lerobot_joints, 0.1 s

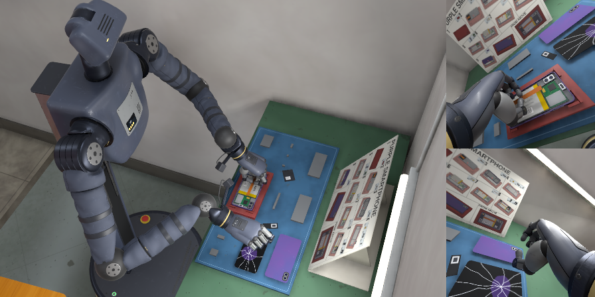R joints 19 33 -42 113 -16 -67 72, 568 -179 120, 44 4 -89, 87 -27 42, 11, tips 18 28 107, 18 66 108, 7 43 74, -10 40 66, -21 39 60. L joints 23 24 -51 110 5 -80 50, 482 73 49, -1 0 -100, -100 8 1, 0, tips 17 -35 106, 19 -53 108, 6 -44 68, -10 -41 61, -22 -40 55. Torso joints 824. Camera 719 -955 1548, -20 60 -78, 96 26 -5
{"right_j1.pos": 18.5, "right_j2.pos": 33.1, "right_j3.pos": -42.1, "right_j4.pos": 112.9, "right_j5.pos": -15.5, "right_j6.pos": -67.4, "right_j7.pos": 72.1, "right_grip.pos": 12, "right_thumb_x.pos": 17.6, "right_thumb_y.pos": 28.1, "right_thumb_z.pos": 106.5, "right_index_x.pos": 17.8, "right_index_y.pos": 65.8, "right_index_z.pos": 107.9, "right_middle_x.pos": 6.6, "right_middle_y.pos": 43.3, "right_middle_z.pos": 74.0, "right_ring_x.pos": -10.2, "right_ring_y.pos": 40.2, "right_ring_z.pos": 65.9, "right_little_x.pos": -21.5, "right_little_y.pos": 38.9, "right_little_z.pos": 59.8, "left_j1.pos": 22.9, "left_j2.pos": 23.8, "left_j3.pos": -51.0, "left_j4.pos": 109.7, "left_j5.pos": 5.4, "left_j6.pos": -80.3, "left_j7.pos": 50.1, "left_grip.pos": 0, "left_thumb_x.pos": 17.2, "left_thumb_y.pos": -35.3, "left_thumb_z.pos": 106.3, "left_index_x.pos": 18.9, "left_index_y.pos": -53.4, "left_index_z.pos": 107.8, "left_middle_x.pos": 6.5, "left_middle_y.pos": -43.6, "left_middle_z.pos": 68.1, "left_ring_x.pos": -9.7, "left_ring_y.pos": -40.9, "left_ring_z.pos": 61.1, "left_little_x.pos": -21.7, "left_little_y.pos": -40.2, "left_little_z.pos": 55.3, "t1.pos": 824.4}

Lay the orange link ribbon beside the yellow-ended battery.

{"right_j1.pos": 18.6, "right_j2.pos": 33.1, "right_j3.pos": -42.1, "right_j4.pos": 112.9, "right_j5.pos": -15.4, "right_j6.pos": -67.4, "right_j7.pos": 72.1, "right_grip.pos": 12, "right_thumb_x.pos": 17.6, "right_thumb_y.pos": 27.9, "right_thumb_z.pos": 106.5, "right_index_x.pos": 17.8, "right_index_y.pos": 65.9, "right_index_z.pos": 107.9, "right_middle_x.pos": 6.6, "right_middle_y.pos": 43.5, "right_middle_z.pos": 73.4, "right_ring_x.pos": -10.2, "right_ring_y.pos": 40.2, "right_ring_z.pos": 65.7, "right_little_x.pos": -21.6, "right_little_y.pos": 38.9, "right_little_z.pos": 59.6, "left_j1.pos": 22.7, "left_j2.pos": 23.9, "left_j3.pos": -50.9, "left_j4.pos": 109.5, "left_j5.pos": 5.4, "left_j6.pos": -79.8, "left_j7.pos": 50.1, "left_grip.pos": 0, "left_thumb_x.pos": 17.4, "left_thumb_y.pos": -36.3, "left_thumb_z.pos": 105.1, "left_index_x.pos": 18.9, "left_index_y.pos": -51.6, "left_index_z.pos": 106.8, "left_middle_x.pos": 6.4, "left_middle_y.pos": -43.5, "left_middle_z.pos": 68.8, "left_ring_x.pos": -9.7, "left_ring_y.pos": -41.1, "left_ring_z.pos": 61.3, "left_little_x.pos": -21.5, "left_little_y.pos": -40.2, "left_little_z.pos": 55.3, "t1.pos": 824.5}
